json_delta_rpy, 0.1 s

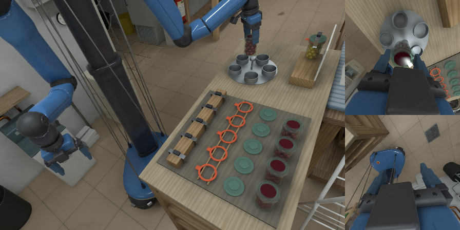R 315 -287 135, 0 0 -100, 0 -100 0, 94. L 225 652 186, 4 13 -99, 96 -29 0, 65. Base. Camera 871 -75 719, -65 23 -73, 51 84 -19

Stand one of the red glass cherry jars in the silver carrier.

{"left": {"position": {"x": -17.2, "y": 6.4, "z": -0.9}, "rotation": {"roll": 0.1, "pitch": 0.2, "yaw": 1.9}, "grip": 0.59}}
